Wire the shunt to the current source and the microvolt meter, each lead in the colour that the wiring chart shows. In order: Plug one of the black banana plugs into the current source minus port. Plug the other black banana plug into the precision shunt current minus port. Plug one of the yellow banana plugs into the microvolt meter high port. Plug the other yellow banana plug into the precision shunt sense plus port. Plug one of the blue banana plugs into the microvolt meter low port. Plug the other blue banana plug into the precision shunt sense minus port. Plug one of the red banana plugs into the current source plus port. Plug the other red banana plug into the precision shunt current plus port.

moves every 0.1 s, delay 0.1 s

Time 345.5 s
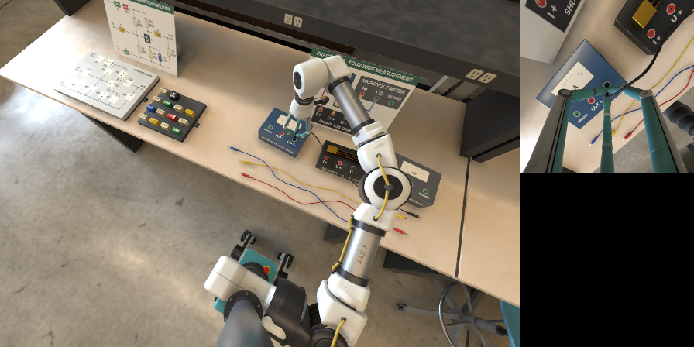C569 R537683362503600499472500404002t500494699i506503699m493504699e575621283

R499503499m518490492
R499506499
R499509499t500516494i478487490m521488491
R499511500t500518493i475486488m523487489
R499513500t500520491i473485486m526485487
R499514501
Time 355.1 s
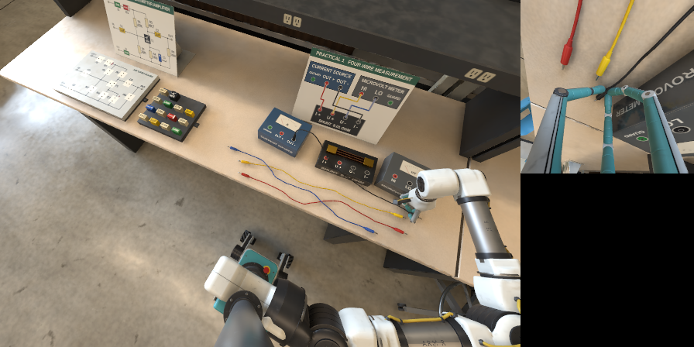C569 R654709286536593488539497592005t500488698i503506696m494506698e633637205

R472451499511496499500i498490497
R460447503519493499500t500517494i498489497
R449448508527489499500t500519493
R443453513534487499500t500521492i496487496m509487494
R442461518538487500500t500522491i494485495m512485493
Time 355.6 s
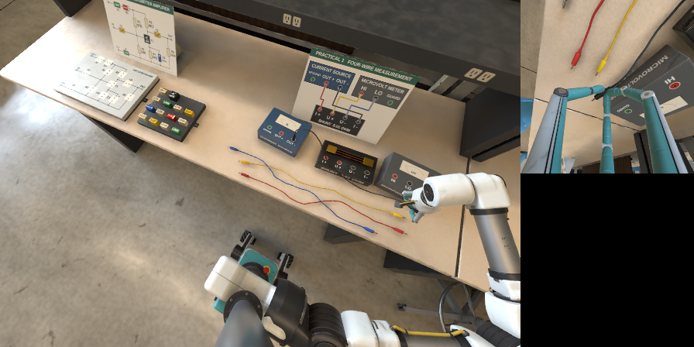C569 R641690288537593509532478592005t500487699i502505696m492504698e632634195

R445470522541491502500t500523491i492484493m514483491
R453477524541497506500t500521492i492483493
R462484523540505513500m514483492
R472490522537511520500
R479494522535514526500
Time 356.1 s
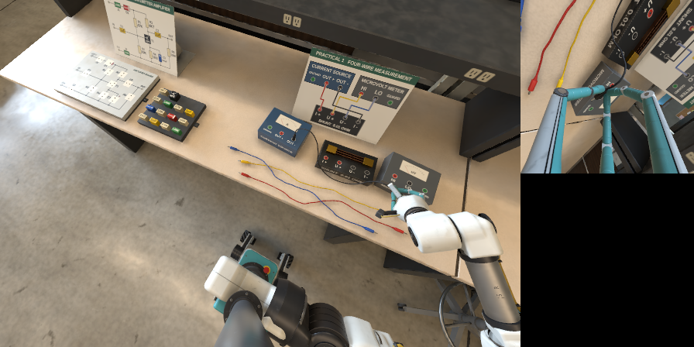C569 R620677301531573561526431568005t500488699i502505696m492504698e631642177

R485497521532515529500i493482494m513483492
R488499520530514532500
R491502520528514534500
R493505520526513536500t500522492i495482494m512484492
R496508521522514537500t500520493i497483495m510486494
